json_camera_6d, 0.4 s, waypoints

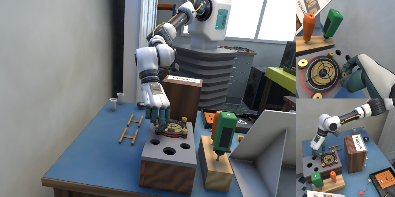R 33 87 654, -7 93 37, 37 37 -86, 17, tips 15 31 124, 24 63 125, 6 64 125, -10 40 64, -21 39 58. Base. Camera 456, 7 -93 -36
{"arm": {"position": [0.033, 0.087, 0.654], "rotation": [0.928, -0.075, 0.365, 0.366, 0.367, -0.855], "gripper": 0.017, "thumb": [0.015, 0.031, 0.124], "index": [0.024, 0.063, 0.125], "middle": [0.006, 0.064, 0.125], "ring": [-0.010, 0.040, 0.064], "little": [-0.021, 0.039, 0.058]}, "base": [0.000, 0.000, 0.000]}

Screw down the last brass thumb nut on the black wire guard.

{"arm": {"position": [0.033, 0.087, 0.654], "rotation": [0.998, 0.062, 0.030, 0.005, 0.364, -0.931], "gripper": 0.011, "thumb": [0.016, 0.037, 0.123], "index": [0.023, 0.060, 0.124], "middle": [0.006, 0.062, 0.125], "ring": [-0.010, 0.040, 0.065], "little": [-0.021, 0.039, 0.059]}, "base": [0.000, 0.000, 0.000]}
